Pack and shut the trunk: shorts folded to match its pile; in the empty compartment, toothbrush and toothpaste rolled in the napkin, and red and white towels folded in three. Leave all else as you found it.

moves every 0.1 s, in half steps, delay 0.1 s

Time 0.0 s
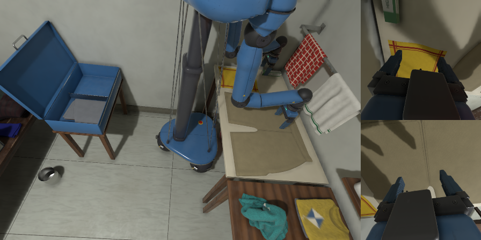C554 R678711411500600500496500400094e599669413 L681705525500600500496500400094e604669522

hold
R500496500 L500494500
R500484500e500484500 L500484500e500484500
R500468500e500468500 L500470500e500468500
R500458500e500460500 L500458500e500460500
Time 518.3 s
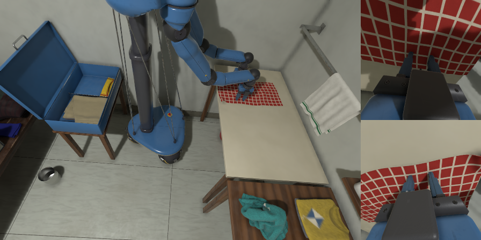C554 R634732471500600500400500502040e558666447 L634732513500600500400500500040e556670530

hold
L500502500500500500497
R500502500500500500497 L500502500500500500497
L500502500500500500497
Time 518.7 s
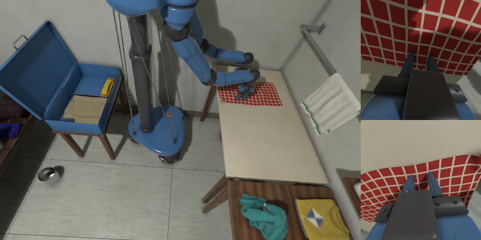C554 R634732471500600500400500502034e558666447 L634732513500600500400500500034e556670530

R498502501500500500497 L500502500500500500497
L500502500500500500497
R500502500500500500497 L500502500500500500497
L500502500500500500497
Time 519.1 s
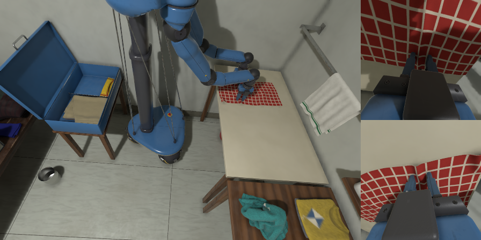C554 R634732471500600500400500502029e558666447 L634732513500600500400500500029e556670530

R500502500501500502497 L500502500500500500497
L500502500500500500497
R500502500500500500497 L500502500500500500497
L500502500500500500497
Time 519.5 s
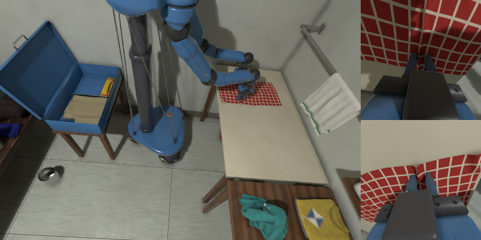C554 R634732471500600500400500502023e558666447 L634732513500600500400500500023e556670530

R497502499500500500497 L500502500500500500497
L500502500500500500497
R500502500500500500497 L500502500500500500497
L500502500500500500497
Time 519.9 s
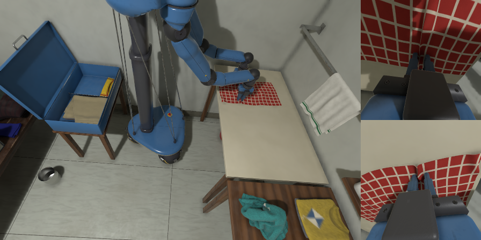C554 R634732471500600500400500502017e558666447 L634732513500600500400500500018e556670530

R500502500500500500497 L500502500500500500497
L500502500500500500497
R500502500501500502497 L500502500500500500497
L500502500500500500497
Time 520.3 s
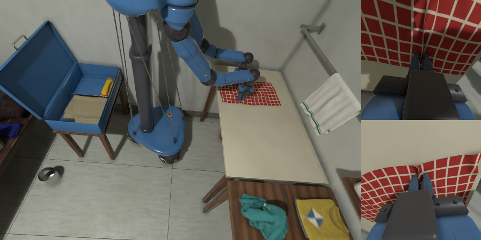C554 R634732471500600500400500502012e558666447 L634732513500600500400500500012e556670530

R500502500500498500497 L500502500500500500497
hold
R498502501500500500497 L500502500500500500497
hold
